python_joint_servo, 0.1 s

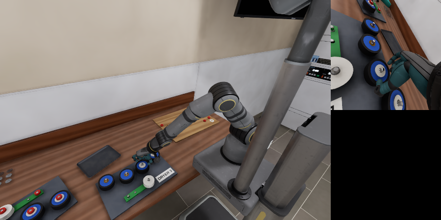R joints -82 36 -26 114 -23 -1 47, 324 396 881, 0 0 -100, 75 66 0, 34, tips 14 6 91, 13 70 92, 5 36 62. Torso joints 585. Base. Camera -183 633 1540, 69 -51 -51, -58 -81 3
arm.servo_j([-1.428, 0.622, -0.453, 1.985, -0.408, -0.022, 0.826])
arm.gripper.move(0.034)
arm.move_thumb(0.014, 0.006, 0.091)
arm.move_index(0.013, 0.070, 0.092)
arm.move_middle(0.005, 0.036, 0.062)
torso.move(0.585)
base.move(0.000, 0.000, 0.000)

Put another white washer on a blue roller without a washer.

arm.servo_j([-1.429, 0.517, -0.528, 2.111, -0.413, -0.039, 0.807])
arm.gripper.move(0.031)
arm.move_thumb(0.013, 0.009, 0.090)
arm.move_index(0.012, 0.070, 0.092)
arm.move_middle(0.005, 0.036, 0.061)
